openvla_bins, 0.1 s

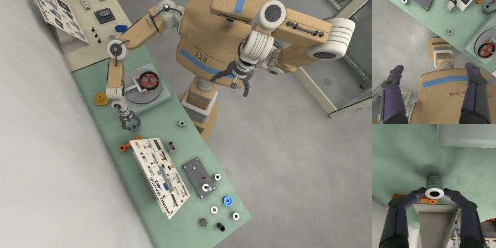R -341 23 1121, 11 61 79, 86 -46 23, 33, tips 0 -24 145, 0 26 146. L 180 -154 710, -9 29 95, -91 -41 4, 126, tips 0 75 146, 0 -74 147. Base. Camera 1144, 10 -29 -95

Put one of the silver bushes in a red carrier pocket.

130 121 115 128 128 127 36 128 128 128 128 128 128 128 128 128 128 128 128 255 128 128 128 128 128 128 128 128 128
